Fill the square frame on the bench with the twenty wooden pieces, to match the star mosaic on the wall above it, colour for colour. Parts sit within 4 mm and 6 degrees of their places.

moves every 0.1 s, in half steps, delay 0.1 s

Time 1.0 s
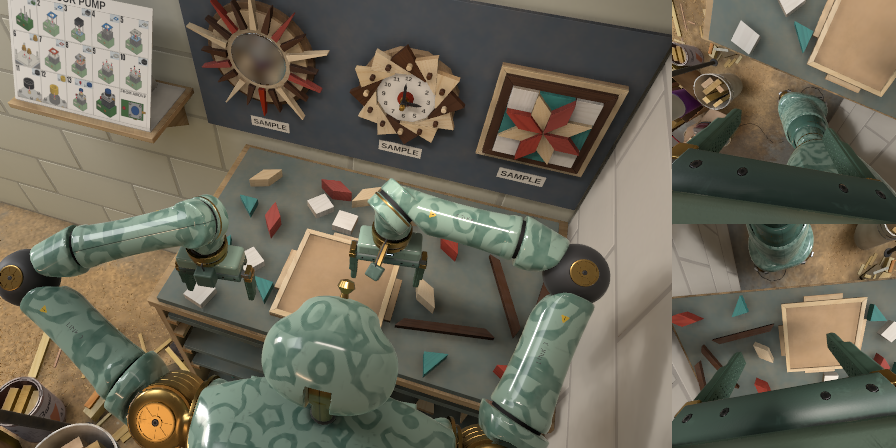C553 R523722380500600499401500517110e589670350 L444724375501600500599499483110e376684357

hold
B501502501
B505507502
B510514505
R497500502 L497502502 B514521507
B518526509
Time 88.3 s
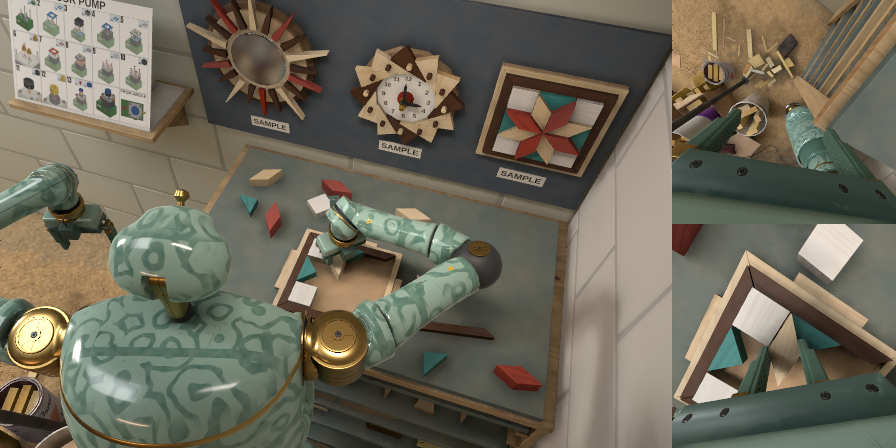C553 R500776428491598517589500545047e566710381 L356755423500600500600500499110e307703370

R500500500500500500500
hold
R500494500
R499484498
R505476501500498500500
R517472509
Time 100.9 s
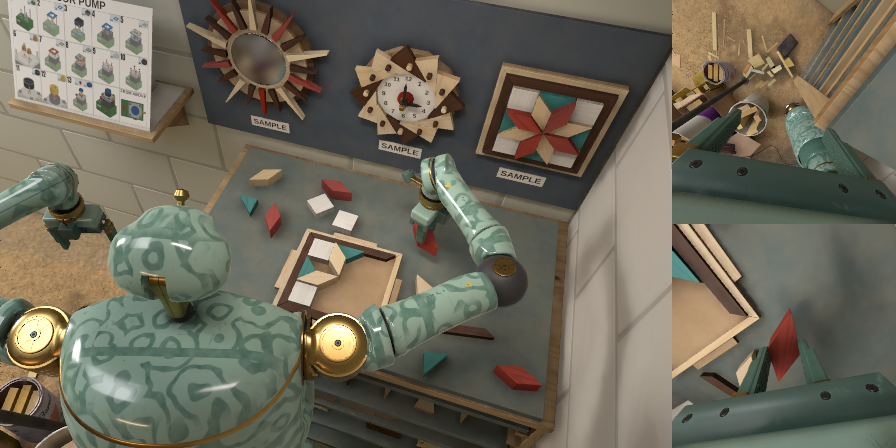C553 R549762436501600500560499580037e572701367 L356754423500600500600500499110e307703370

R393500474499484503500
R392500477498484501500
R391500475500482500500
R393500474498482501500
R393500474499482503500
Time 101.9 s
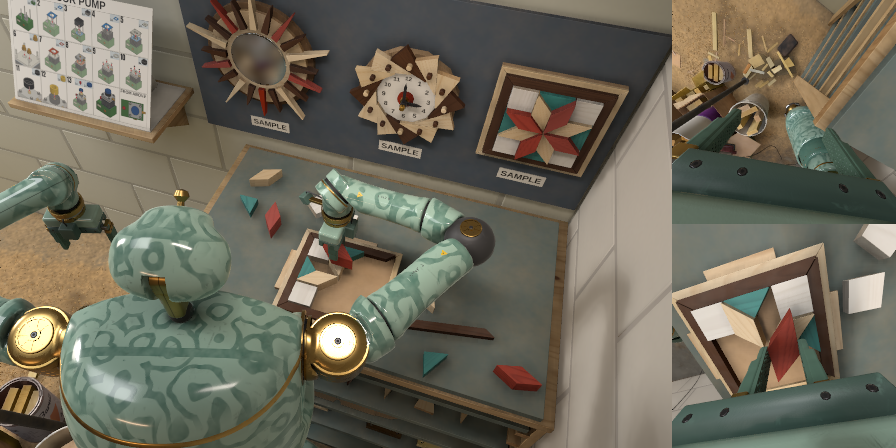C553 R495763424500600500532500595037e559699389 L356754423500600500600500499110e307703370

R465516492501496502500
R484510496
hold
hold
hold
R501504497
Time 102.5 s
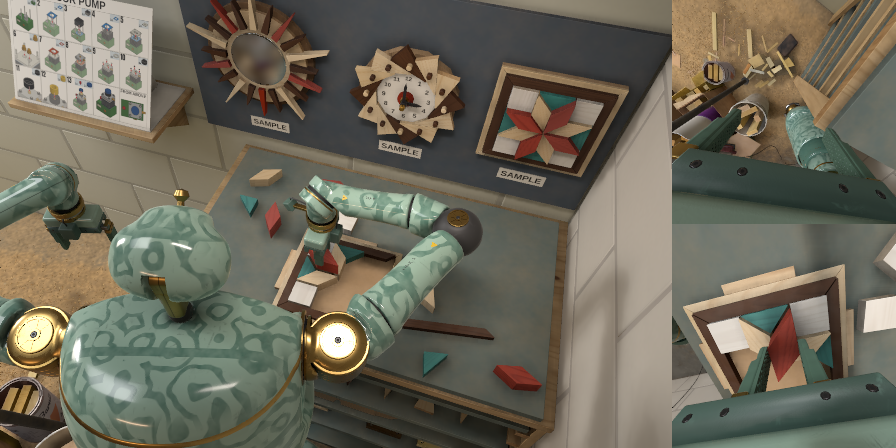C553 R492765423500600500531500595037e556699392 L356755423500600500600500499110e307703370

R499506498
R500508500
R500510500
R501514497
R501516497
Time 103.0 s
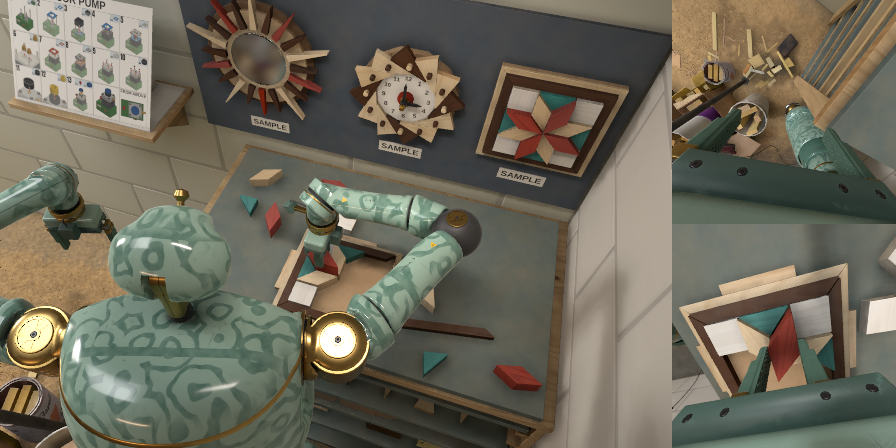C553 R492769423500600500531500595037e556701392 L356755423500600500600500499110e307703370

R500518500
R500518500
R500520500
R499520498
R500514500
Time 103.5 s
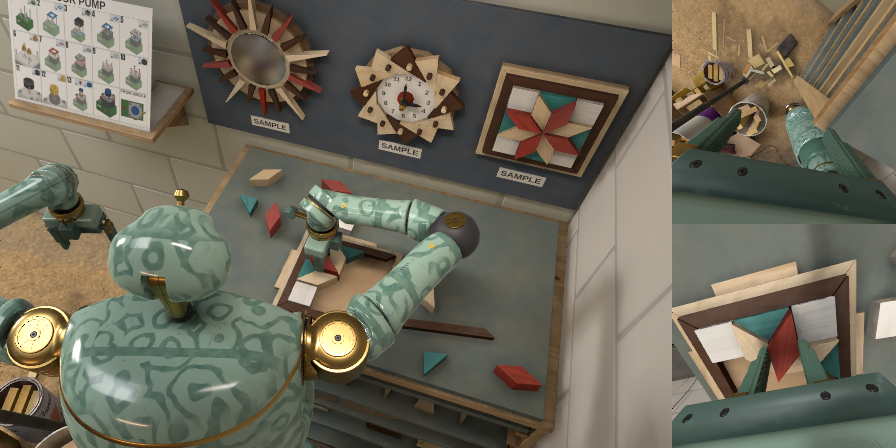C553 R492773423500600500532500595037e556703393 L356755423500600500600500499110e307703370

hold
R502502499
hold
hold
R501500497498500501510
hold
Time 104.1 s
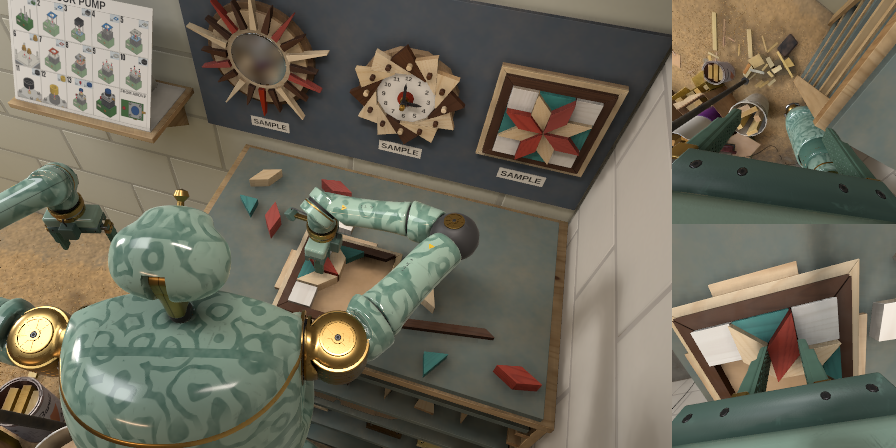C553 R492774423499600500532501595047e556704393 L356755423500600500600500499110e307703370

R500500500
hold
R500496500
R502488499
R501476497
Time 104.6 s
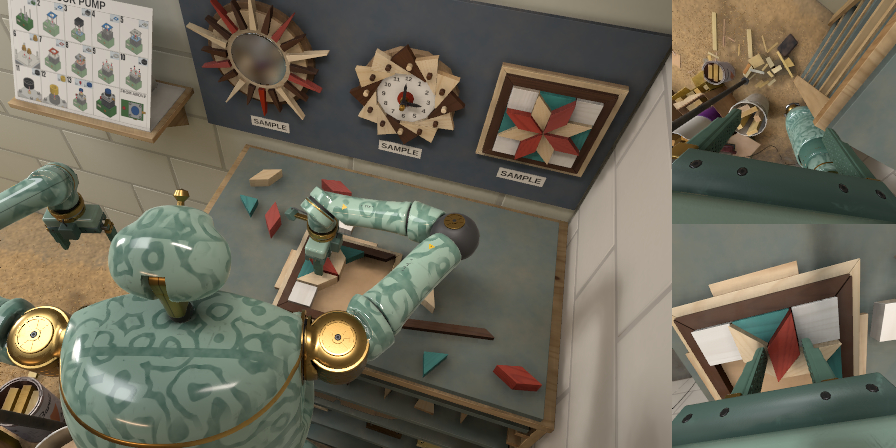C553 R492773423499600499531501595047e556704393 L356755423500600500600500499110e307703370

R499464498
R498462501
R500470500
R500482500
hold
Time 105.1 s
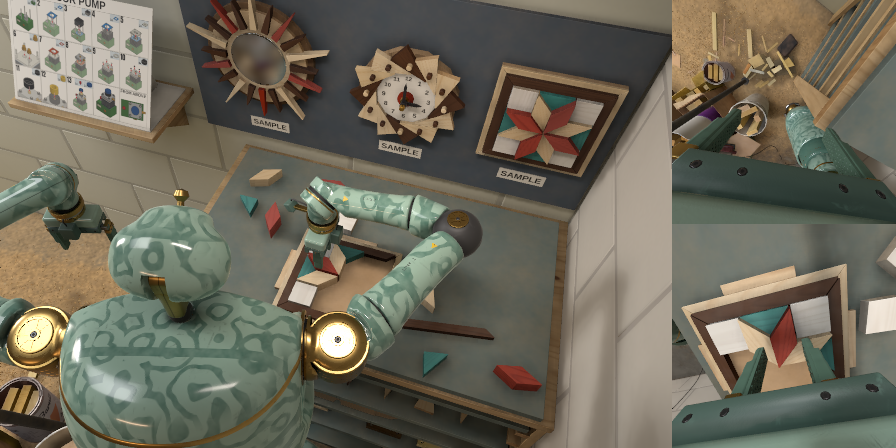C553 R492766423499600499531501595047e557700392 L356755423500600500600500499110e307703370

hold
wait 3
B500500494
B500500483
R502500499502500499500 B500500471
B499501459
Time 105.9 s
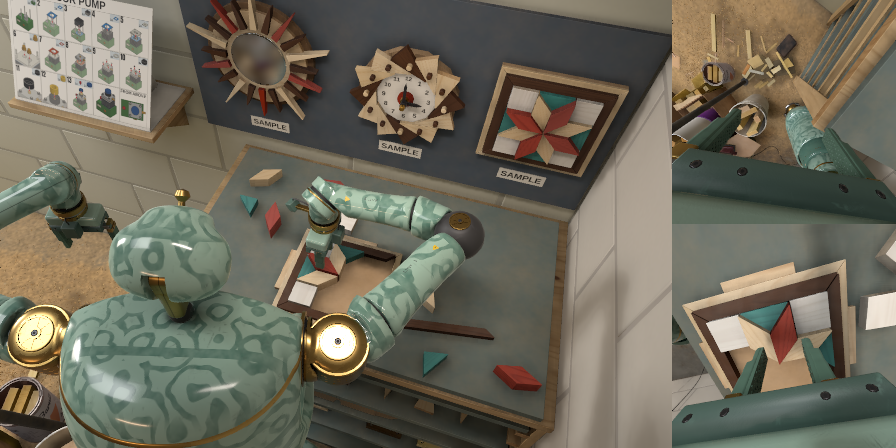C553 R495766421499600500535501594047e560700387 L359755425500600500600500495110e309703376

R501498497 B499501449
B499501440
B499500433
B499501427
B499501423
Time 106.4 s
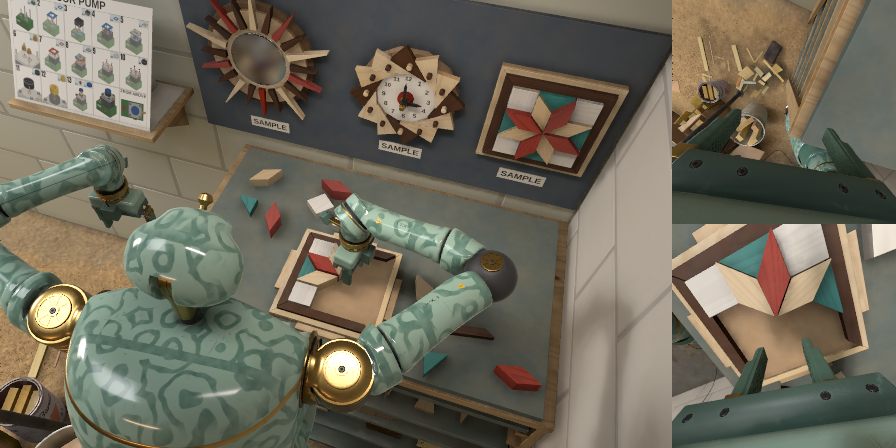C553 R517766404500600500556500583047e571700357 L386755441500600500596500472110e325703404

B499501420
B499501420
B499501422
B499501427
B499500432
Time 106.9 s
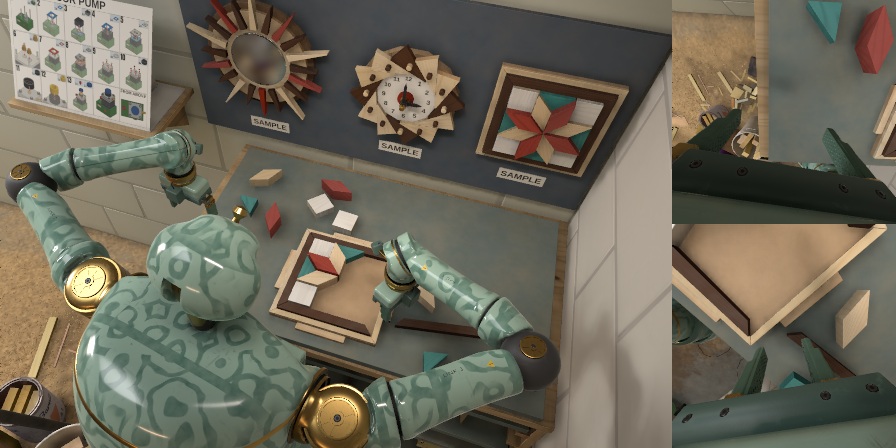C553 R536766381500600500575500566047e576700318 L419755450500600500585500448110e353703432

B499500439
B500501448
B500501459
B500500470
B499500482
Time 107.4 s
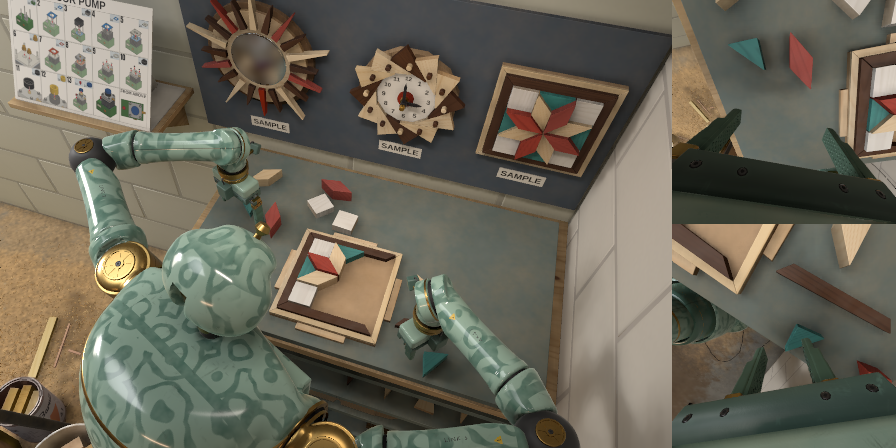C553 R545766361500600500587500550047e573700293 L444755451500600500574500432110e374703445

hold
hold
hold
hold
hold
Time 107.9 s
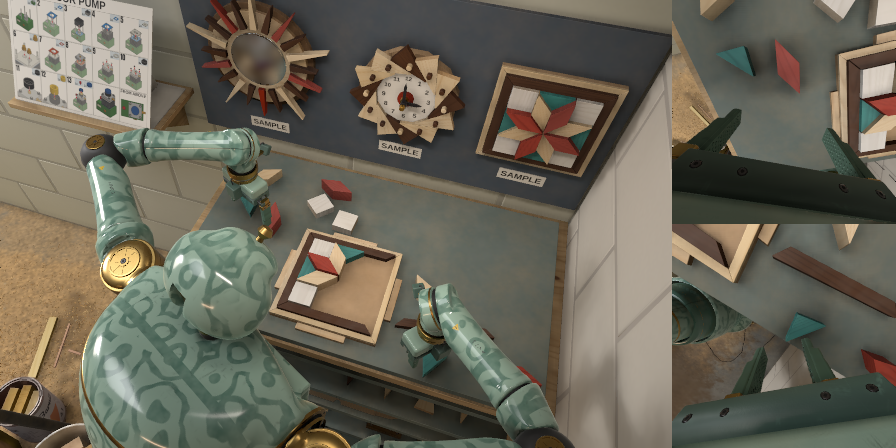C553 R546766358500600500588500548047e572700292 L447755451500600500572500431110e375703446

hold
hold
R500500504500494500486
R504500511500488500500
R508498521500478500500
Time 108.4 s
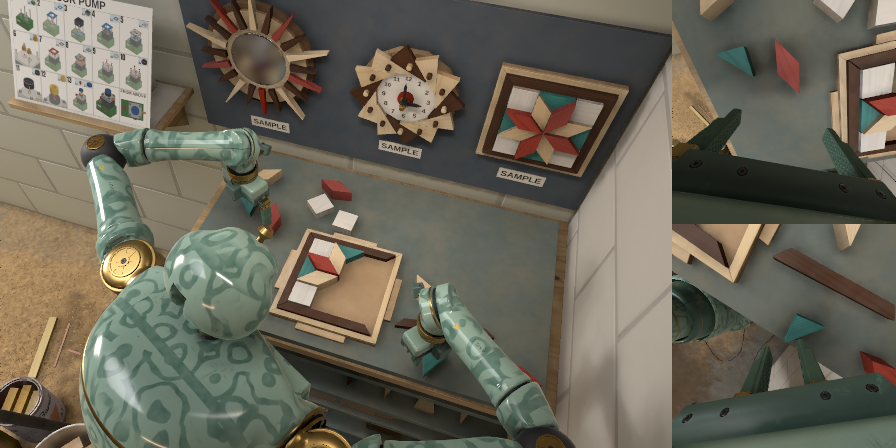C553 R546766360500600500586500552033e572699293 L447754451500600500572500431110e375703446

R513498530500470500500
R514498536500464500500
R515500538500462500500
R513500539500460500500
R513500539502460499500
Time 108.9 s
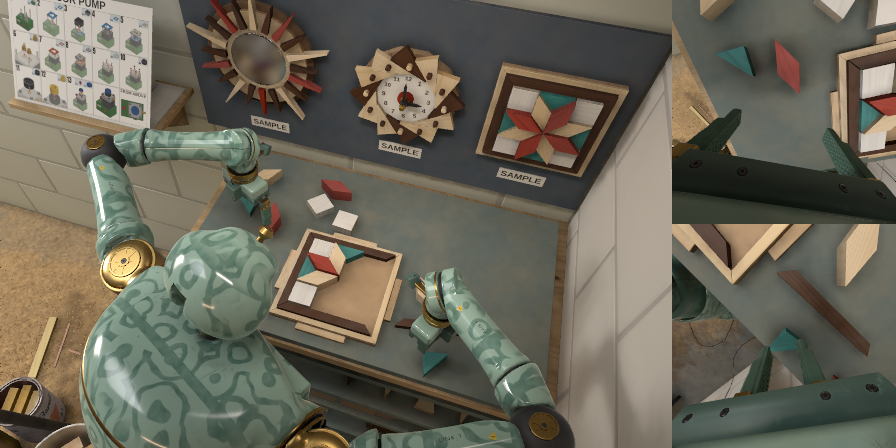C553 R550766369499600500565501576033e572698301 L447755451500600500572500431110e375703446

R515500538502462499500
R515506538500462500500
R515520538500462500500
R512538537500462500500
R514550536500462500500
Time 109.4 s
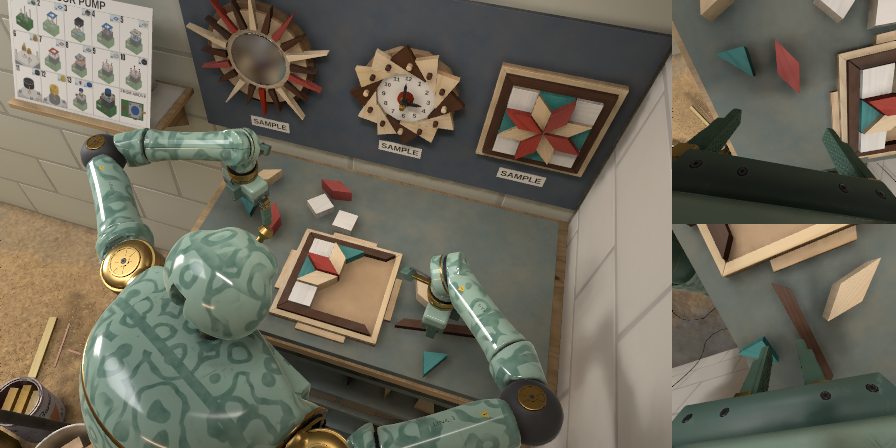C553 R554770379499600500534501594033e570699310 L447755451500600500572500431110e375703446

R513556534502466499500
R510546525502474499500
R506528515502484499500
R502512508502492499500
hold
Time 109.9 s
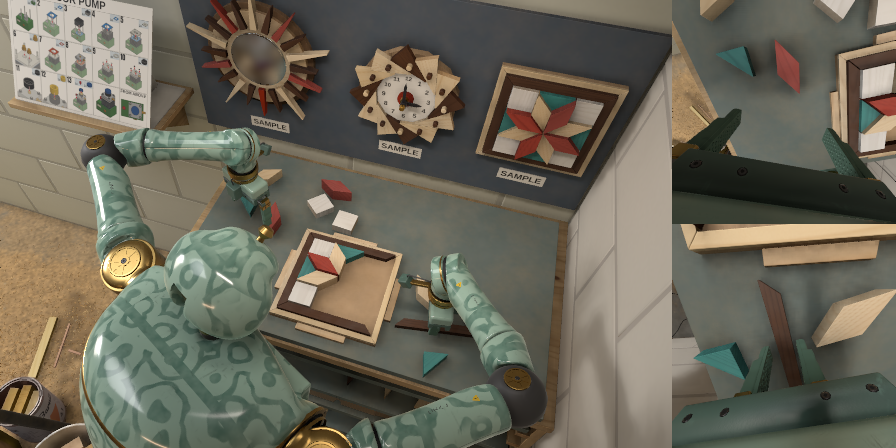C553 R556780385499600500514500599033e569704317 L447754451500600500572500431110e375703446

R499500498500500500500
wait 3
R500508500
R500516500
R500514500
R502506499
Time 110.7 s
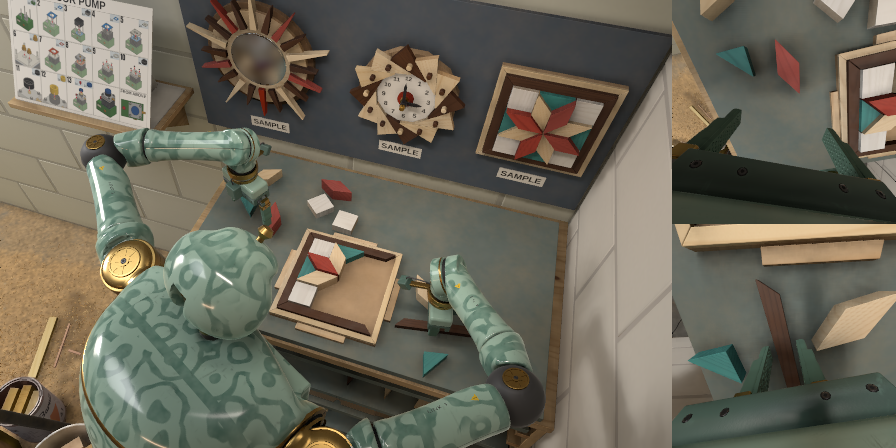C553 R556783385499600500514500599033e568706317 L447755451500600500572500431110e375703446

hold
R499500498
R499500498500500500466
hold
hold
